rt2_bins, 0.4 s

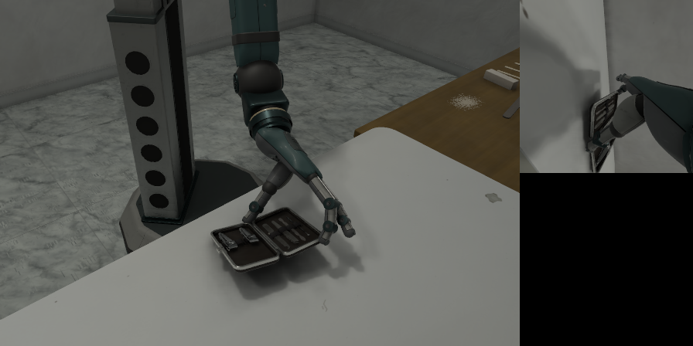R 278 -679 21, -24 -67 -70, 81 -54 24, 96, tips 11 -6 124, 27 144 96, 3 124 115. Camera 275 -1113 451, -5 79 -61, 100 8 3

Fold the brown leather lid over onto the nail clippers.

0 128 128 126 142 136 130 0 128 128 128 128 128 128 128 128 128
